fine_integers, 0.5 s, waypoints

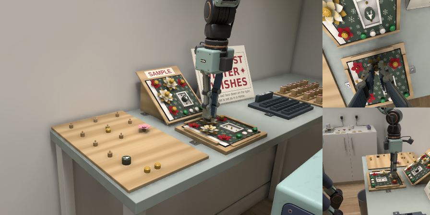R 500 -285 55, 0 0 -100, -7 -100 0, 13. Base. Camera 1 422 363, 66 -67 -34, -70 -71 4
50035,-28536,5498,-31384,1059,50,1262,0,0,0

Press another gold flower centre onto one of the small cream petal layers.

50035,-28536,4498,-31396,1059,29,0,9,7,-1
